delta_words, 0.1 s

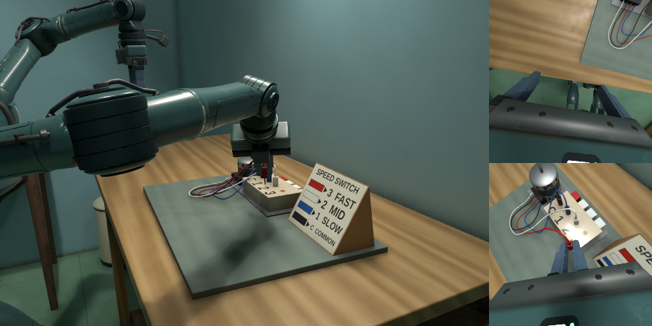R 35 239 804, 8 80 60, 100 -4 -8, 11. L -285 98 1065, 0 100 0, 38 0 -93, 110. Base. Camera 354, -1 27 96, 100 3 0

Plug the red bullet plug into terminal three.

R right 7 down 8 away 9 tipaway 8 cw 2 tipleft 1 close 11 L right 0 B500500500
